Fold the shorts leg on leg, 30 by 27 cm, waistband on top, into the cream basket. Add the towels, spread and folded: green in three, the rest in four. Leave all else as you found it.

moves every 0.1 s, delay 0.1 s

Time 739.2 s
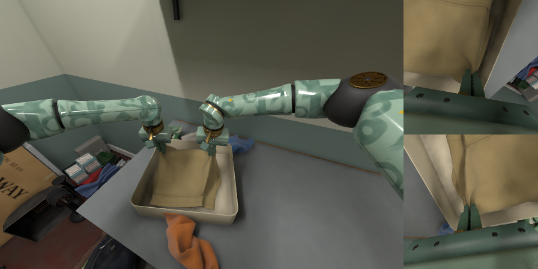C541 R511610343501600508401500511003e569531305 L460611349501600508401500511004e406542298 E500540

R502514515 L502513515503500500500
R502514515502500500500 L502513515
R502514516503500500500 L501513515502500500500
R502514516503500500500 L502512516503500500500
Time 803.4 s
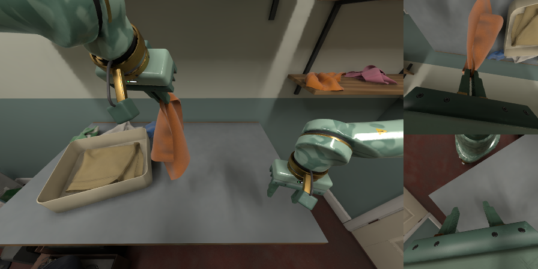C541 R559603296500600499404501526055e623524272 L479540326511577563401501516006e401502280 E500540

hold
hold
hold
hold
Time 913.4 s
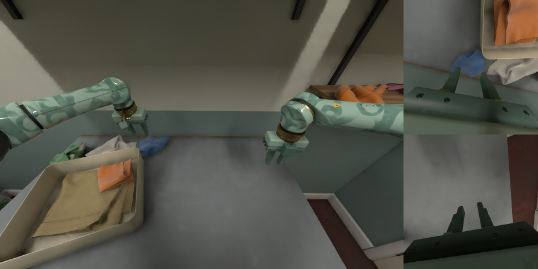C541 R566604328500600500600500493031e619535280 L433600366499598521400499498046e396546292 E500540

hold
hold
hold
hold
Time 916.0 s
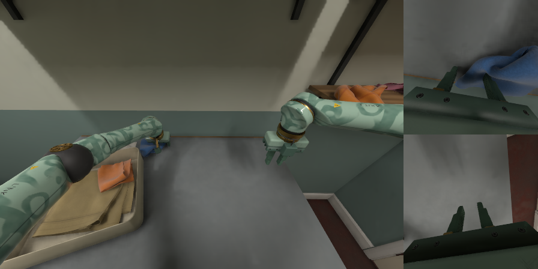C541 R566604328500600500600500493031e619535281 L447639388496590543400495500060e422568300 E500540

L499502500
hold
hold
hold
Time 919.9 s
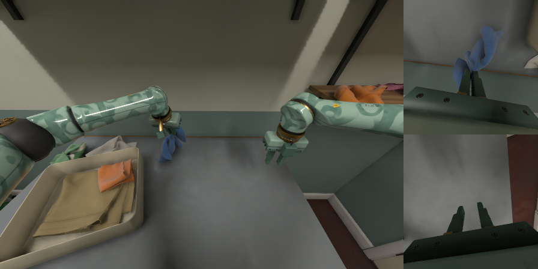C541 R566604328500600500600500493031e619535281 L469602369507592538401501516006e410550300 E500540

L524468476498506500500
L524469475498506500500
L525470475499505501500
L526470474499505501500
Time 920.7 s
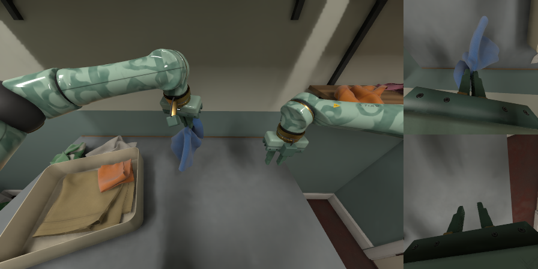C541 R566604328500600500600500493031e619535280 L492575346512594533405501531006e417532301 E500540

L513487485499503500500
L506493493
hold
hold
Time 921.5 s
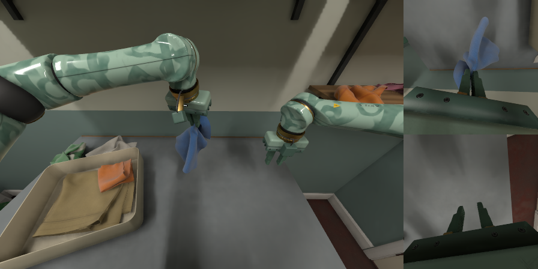C541 R566604328500600500600500493031e619535281 L496570341513594532406501534006e421527301 E500540

B473499500
B460499500
B451498500
B446497500
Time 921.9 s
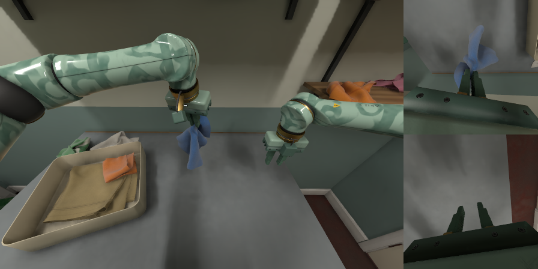C541 R566604328500600500600500493031e619535283 L496570341513594531406501534006e420527304 E500540

B446498500
B451498500
B460498500
B474499500
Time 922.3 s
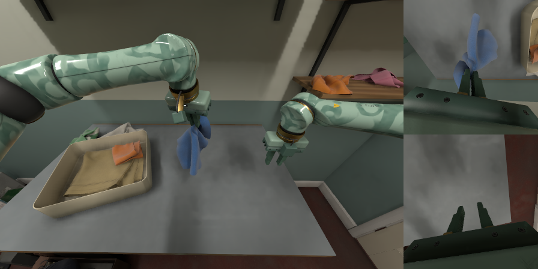C540 R566604328500600500600500493031e619536283 L496570341513594532406501534006e421527304 E500540

B489500500
hold
hold
hold
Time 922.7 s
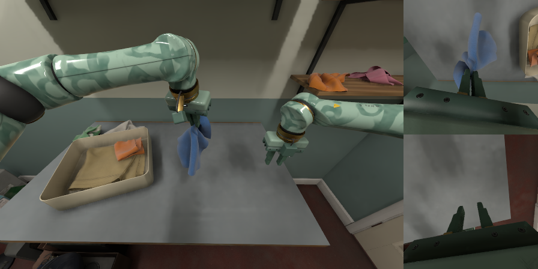C541 R566604328500600500600500493031e619535280 L496570341513594531406501534006e421527301 E500540

hold
hold
hold
hold
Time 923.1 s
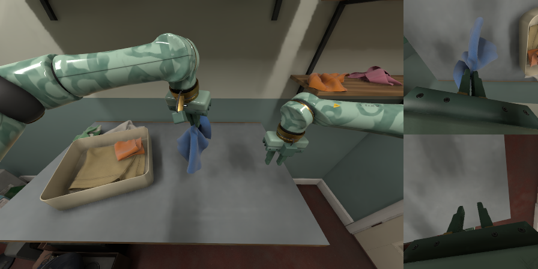C541 R566604328500600500600500493031e619535280 L496570341513594532406501534006e421527301 E500540

hold
hold
hold
hold
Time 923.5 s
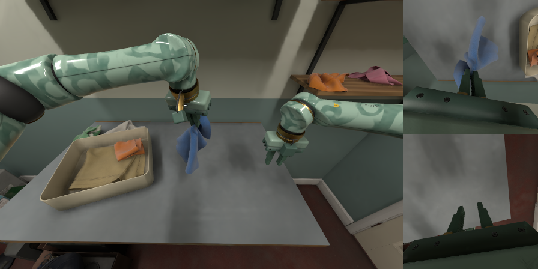C541 R566604328500600500600500493031e619535281 L496570341513594532406501534006e421527301 E500540

hold
hold
hold
hold
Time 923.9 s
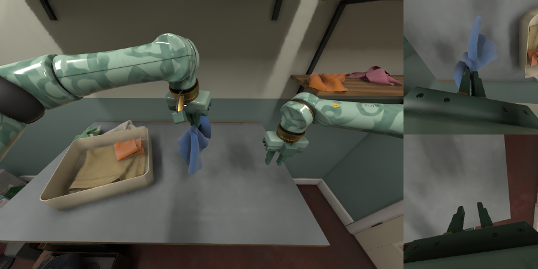C541 R566604328500600500600500493031e619535281 L496570341513594532406501534006e421527301 E500540

hold
hold
hold
hold
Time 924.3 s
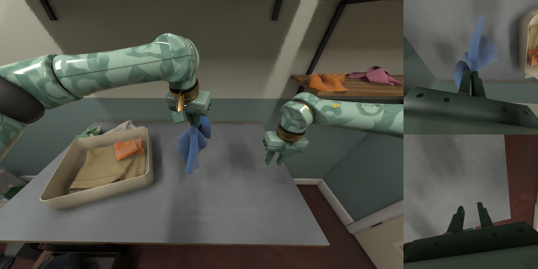C541 R566604328500600500600500493031e619535281 L496570341513594532406501534006e421527301 E500540

hold
hold
hold
hold
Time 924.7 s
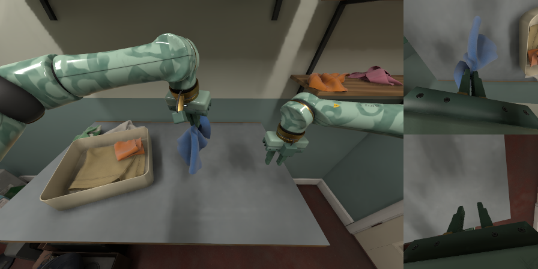C541 R566604328500600500600500493031e619535281 L496570341513594532406501534006e421527301 E500540

hold
hold
hold
hold
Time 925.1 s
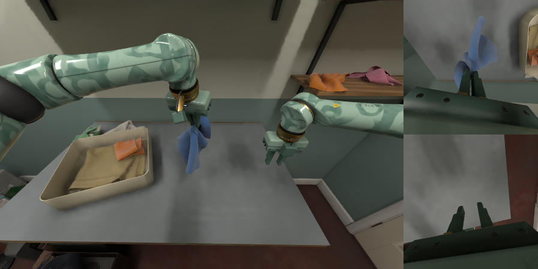C541 R566604328500600500600500493031e619535281 L496570341513594532406501534006e421527301 E500540

hold
hold
hold
hold
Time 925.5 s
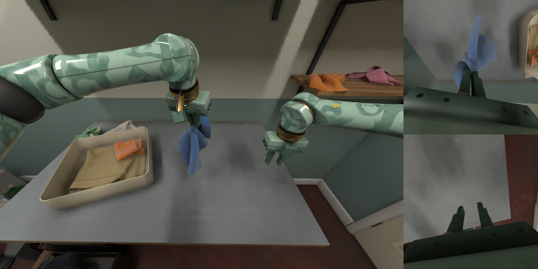C541 R566604328500600500600500493031e619535281 L496570341513594532406501534006e421527301 E500540

hold
hold
hold
hold
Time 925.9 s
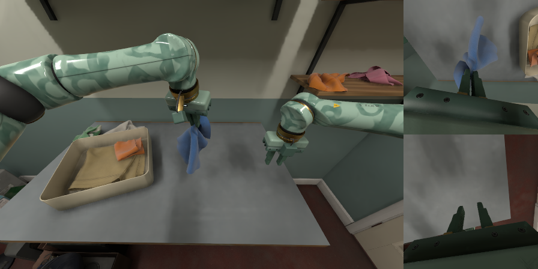C541 R566604328500600500600500493031e619535281 L496570341513594532406501534006e421527301 E500540

hold
hold
hold
hold
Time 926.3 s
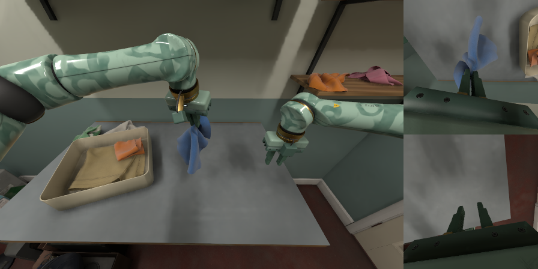C541 R566604328500600500600500493031e619535281 L496570341513594532406501534006e421527301 E500540

hold
hold
hold
hold
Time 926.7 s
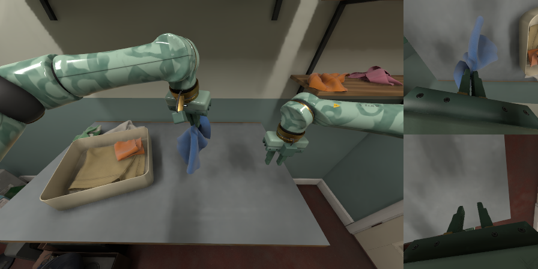C541 R566604328500600500600500493031e619535281 L496570341513594532406501534006e421527301 E500540

hold
hold
hold
hold
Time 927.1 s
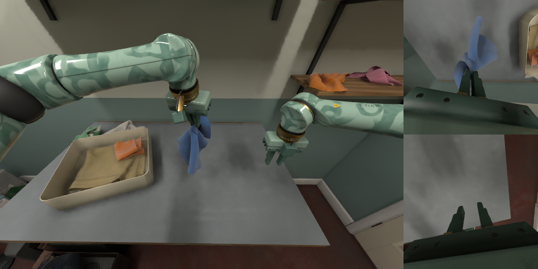C541 R566604328500600500600500493031e619535281 L496570341513594532406501534006e421527301 E500540

hold
hold
hold
hold
hold
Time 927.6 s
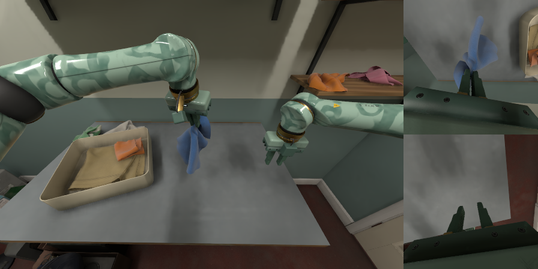C541 R566604328500600500600500493031e619535281 L496570341513594532406501534006e421527301 E500540

hold
hold
hold
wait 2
R501499499500500500515 L508501494499500501500
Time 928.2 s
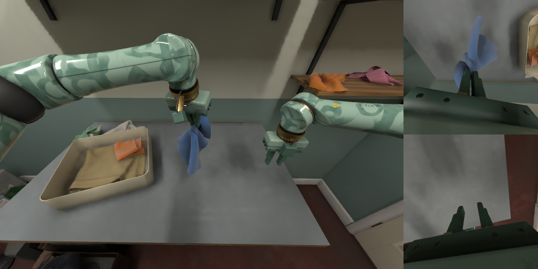C541 R566604328500600500600500493031e619535281 L496570341513594532406501534006e421527301 E500540

R503500499 L518504488498500501500
R505500499500501500500 L526508482497499502500
R506500498 L529512478496499502500
R506500498500501500500 L528515475495499502500
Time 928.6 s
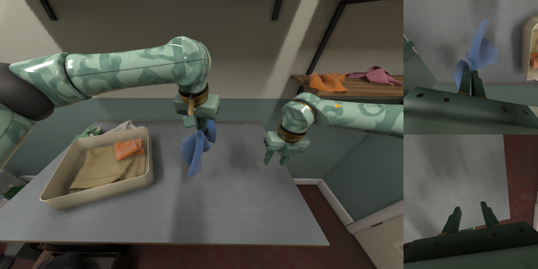C541 R567604328500600500600500493046e620535280 L501572338511595530406501533006e427526302 E500540

R505500497 L525517473495499502500
R504500497 L522521471494498502500
R504500496 L519524469493497502500
R503500496 L512524474492496502500
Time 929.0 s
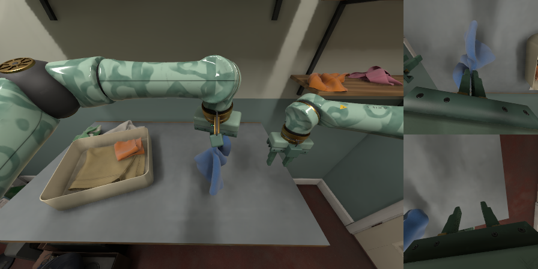C541 R570604327500600500600500492046e621536278 L514580326507597522405500530006e438526304 E500540

R500500496 L502520481493495502500
R492501496500499500500 L484515489494495501500
R484503495500498500500 L467511494496495501500
R479505494500498500500 L456510496497495501500e461508499
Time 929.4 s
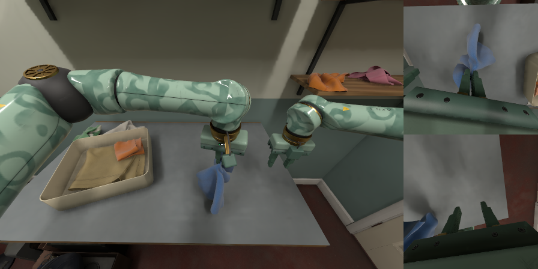C541 R569605325500600500600500492046e621536278 L514589317503599512403500524006e440528304 E500540

R477506494500498500500 L455511496497495501500
R477507494 L460514497497496501500
R477507494 L465519497497496501500
R476508495500499500500 L467523498498497501500
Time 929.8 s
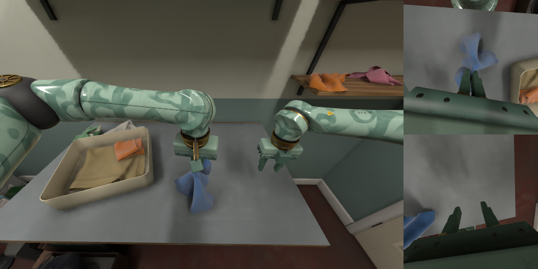C541 R560607323500600500600500495046e618537282 L497595315502600508401501517006e424532303 E500540

R475508496 L469526498499497501500
R474508496 L469527498499497501500
R474508495 L469528498498497500500
R472509495 L470527498498497500500
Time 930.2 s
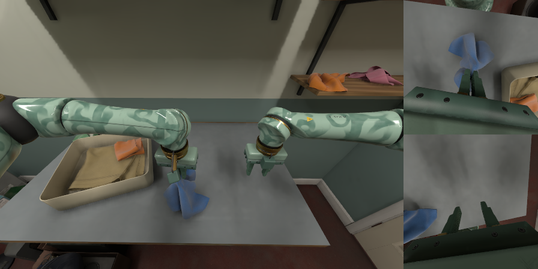C541 R549611321500600500600500496046e611539289 L483606315501600506401500513006e411539300 E500540

R471509495500499500500 L469526497498496501500
R471509496 L468523497499496501500
R470510496500499501500 L467522497499496500500
R468510496500498501500 L466521497499496500500
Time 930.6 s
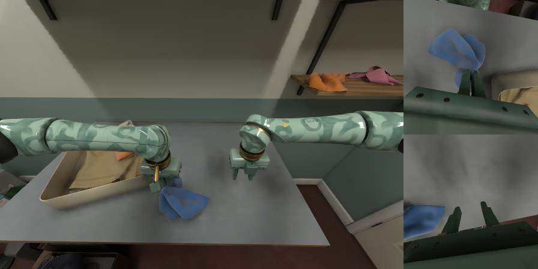C541 R537615319501600500600499496046e602542295 L469617314500600503400500508006e400547294 E500540

R466511496501498500500 L466521497499496501500
R465511497 L465520496499497501500
R466511497500499500500 L466519496499497500500
R472508497e475504508 L474514497499497500500
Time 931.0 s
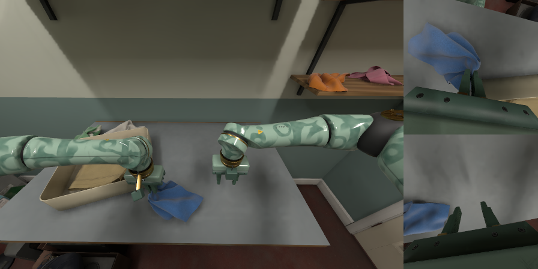C541 R522620318501600500600499498046e590546301 L454627312500600501400500503006e389552286 E500540

R482505498 L483509498
R492502499501499501500 L492504499500499501500
hold
hold
